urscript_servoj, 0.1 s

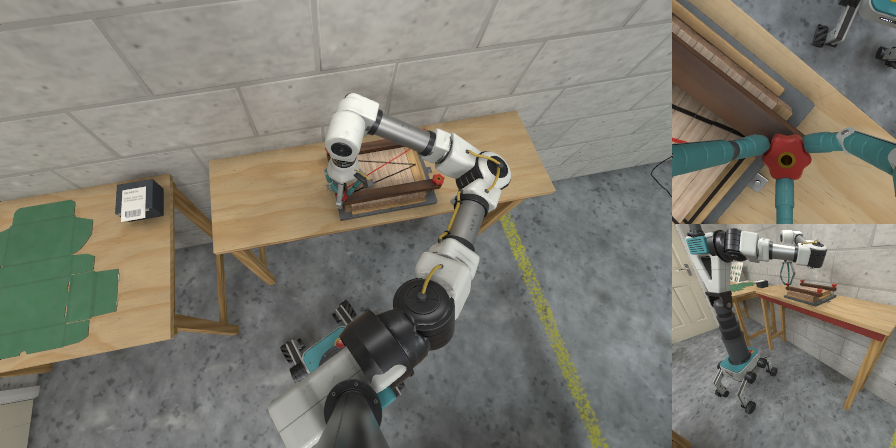R joints 67 67 -50 114 -94 107 147, 439 -294 925, 0 0 -100, 25 97 0, 30, tips 0 -20 198, 19 12 199, -18 11 198. Torso joints 289. Base. Head -34 69. Camera 98 -41 1787, 30 -20 -93, -56 -83 0
servoj([1.1753, 1.1665, -0.8671, 1.9928, -1.6466, 1.8727, 2.5728])
rq_move(212)
set_thumb([0.000, -0.020, 0.198])
set_index([0.019, 0.012, 0.199])
set_middle([-0.018, 0.011, 0.198])
set_torso([0.289])
set_base([0.000, 0.000, 0.0000])
set_head([-0.5993, 1.2002])

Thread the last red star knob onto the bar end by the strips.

servoj([1.1767, 1.1624, -0.8714, 1.9914, -1.6497, 1.8794, 2.5619])
rq_move(251)
set_thumb([0.000, -0.016, 0.197])
set_index([0.011, 0.007, 0.197])
set_middle([-0.010, 0.007, 0.197])
set_base([0.000, 0.000, -0.0002])
